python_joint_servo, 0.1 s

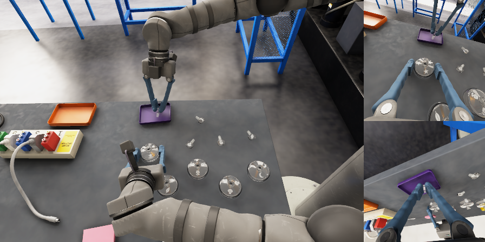R joints 73 16 -73 39 -113 86 -88, 724 -117 28, 8 41 -91, -98 17 0, 5. L joints 59 12 -41 33 -108 83 -107, 724 61 24, 14 -81 -57, -98 -18 0, 58. Camera 556 371 581, 12 -61 -78, -99 -10 -7
right.servo_j([1.268, 0.277, -1.270, 0.677, -1.969, 1.496, -1.538])
right.gripper.move(0.005)
left.servo_j([1.024, 0.214, -0.712, 0.578, -1.890, 1.447, -1.875])
left.gripper.move(0.058)

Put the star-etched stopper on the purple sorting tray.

right.servo_j([1.267, 0.273, -1.270, 0.668, -1.969, 1.495, -1.543])
right.gripper.move(0.030)
left.servo_j([1.024, 0.213, -0.713, 0.575, -1.891, 1.446, -1.877])
left.gripper.move(0.048)
